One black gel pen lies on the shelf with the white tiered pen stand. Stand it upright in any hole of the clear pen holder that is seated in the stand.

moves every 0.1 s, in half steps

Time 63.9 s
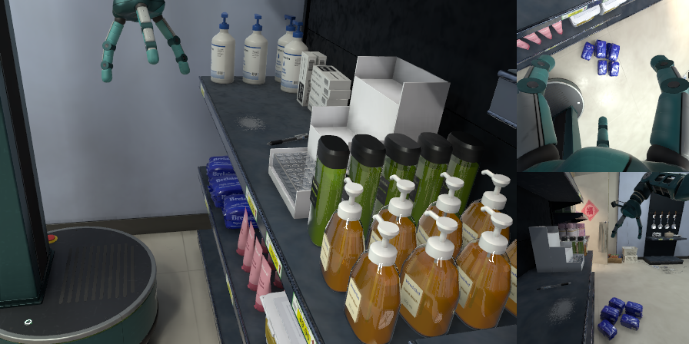C527 R454557459522589461434484427148t500416653i573542653m427542653e397520524

hold
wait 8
R503502503499500497500
R517508518496494486500t500506500i495497500m505497500
R533516539493490472500t500512500i490494500m510494500
R550524557490488461500t500511500i490494500m510494500
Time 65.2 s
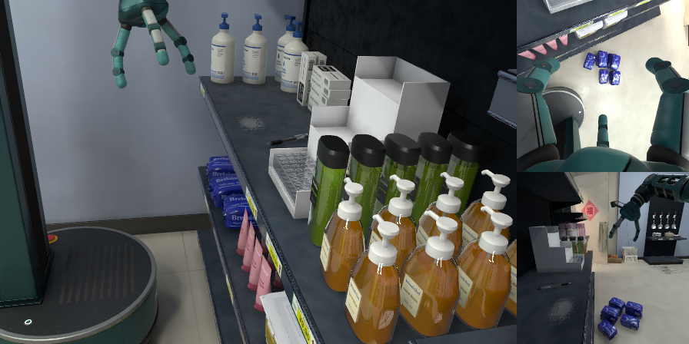C527 R459559464535584459435490424133t500425653i565537653m435537653e395520528

R561528569488488454500t500508500i491495500m509495500
R568532574490490454500t500506500i491495500m509495500
R572532575493492458500t500505500i491495500m509495500
R574534576496494463500t500506500i491495500m509495500
R574534576500494468500t500507500i491495500m509495500
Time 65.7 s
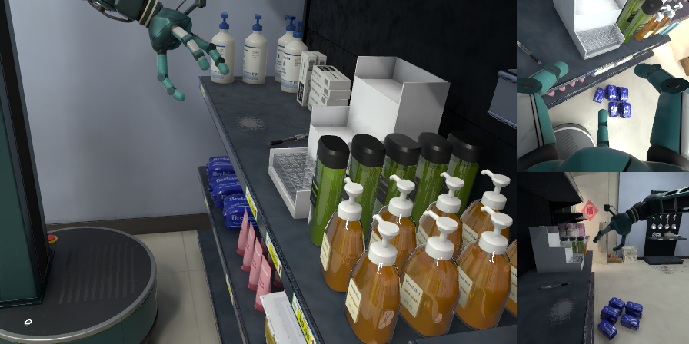C527 R478567483565564458440508420106t500435653i552530653m449530653e386521541

R572534575503492478500t500508500i490494500m510494500
R574532576506490483500t500508500i490494500m510494500
R575530576506486487500t500508500i490494498m510494498
R575530576510482491500t500508499i490494492m510494492
R576530574511478493500t500508500i490494488m510494488
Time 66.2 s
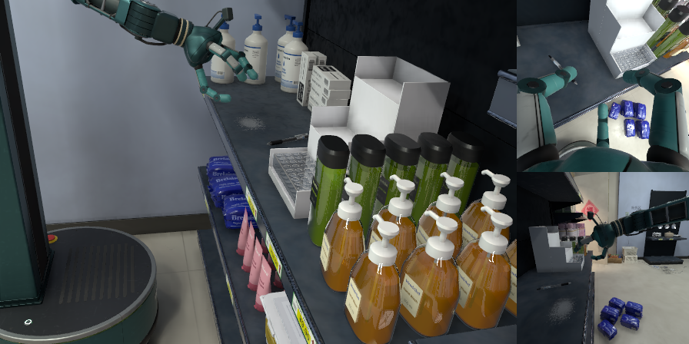C527 R497575503576557469451519415072t500448652i535520648m465520648e390521537

R577530573513476494500t500510499i489494487m510494487
R574528569514476496500t500512492i491495491m509495491
R567526565513476498500t500512488i497498495m503498495
R555520555511478498500t500512486i498499498m502499498
R543516542509482499500t500511492i498499500m502499500
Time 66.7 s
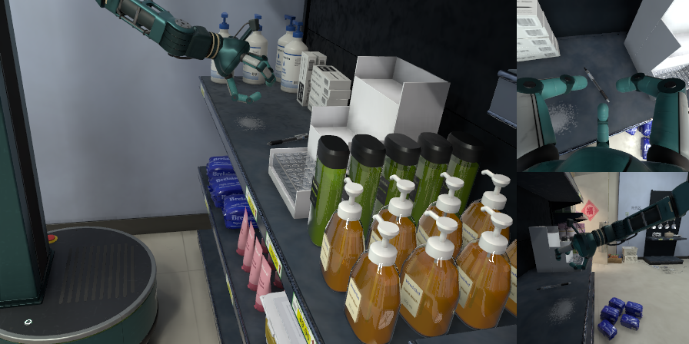C527 R513582520581557490468530410045t500468639i526515636m474515636e407519530

R524508523506490500500t500507500i493496497m507496497
Rt500494505i499499500m501499500
R499500502t500497500
Rt500501496
Rt500505496
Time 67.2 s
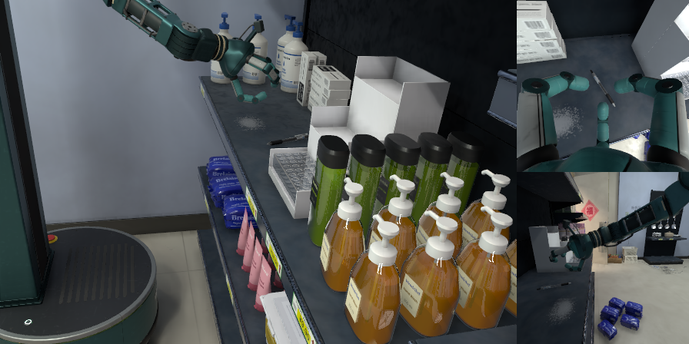C527 R515582522582557493471531410041t500469639i523514636m476514636e412517529

Rt500503498
Rt500502499
hold
hold
Re493510502
hold
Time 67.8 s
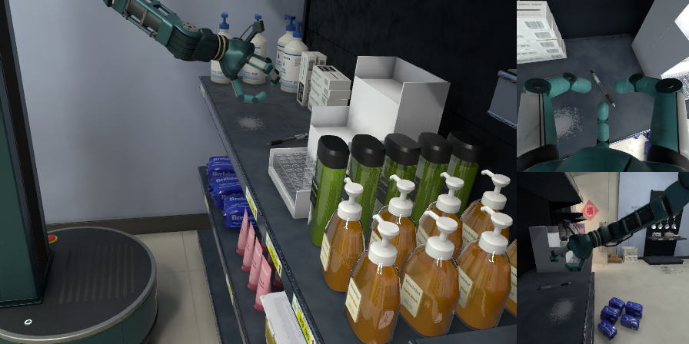C527 R515582522582558494471531410039t500472636i524514636m476514636e412518529

Re488518504
Re488520504
R500500500e485524506
Re487524506
Re485526506
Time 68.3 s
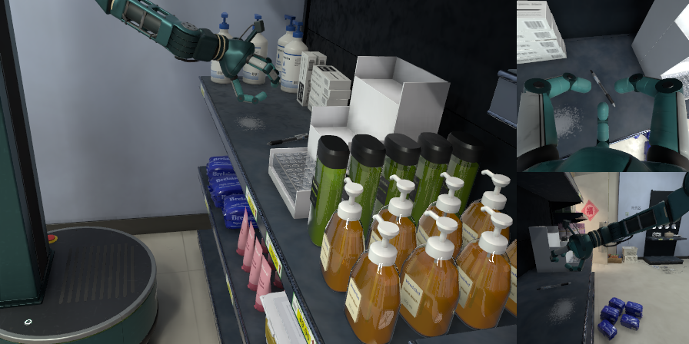C527 R515582522581558493471531410039t500472636i524514636m476514636e409523530

R500498500e485530506
Re485532506
Re485534506
Re485536506
Re488538504
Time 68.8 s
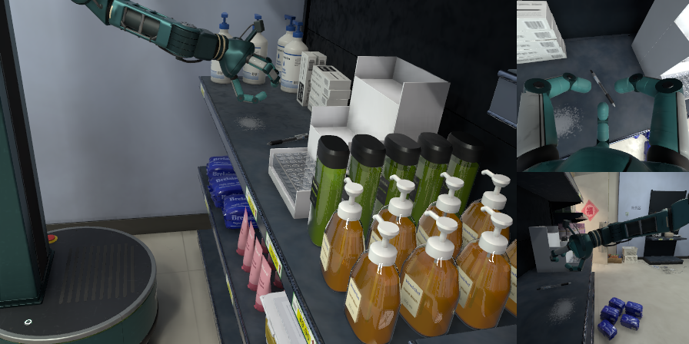C527 R515582522581558494471531410039t500472636i524514636m476514636e405532531

Re488538504
Re488540504
Re490542505
Re490544503
Re492544504
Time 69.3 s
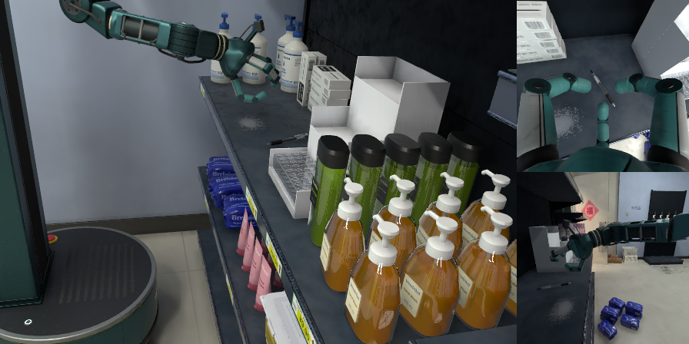C527 R515582522581558493471531410039t500472636i524514636m476514636e402542532

Re493544502
Re495544503
Re497544501
Re497544501
Re500544500
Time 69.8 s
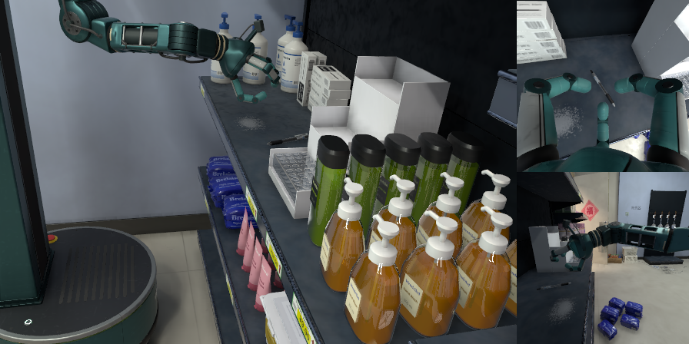C527 R515582522581558493471531410039t500472636i524514636m476514636e401553533

Re500544500
Re503544499
Re504544499
Re505544497
Re507544498
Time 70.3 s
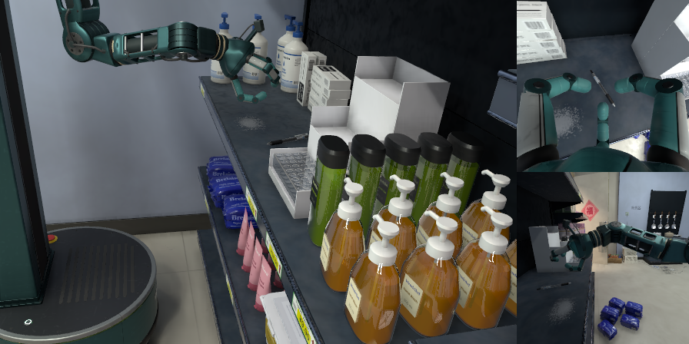C527 R515582522581558493471531410039t500472636i524514636m476514636e402565532

Re508544496
Re510544497
Re510542495
Re512540496
Re512540496
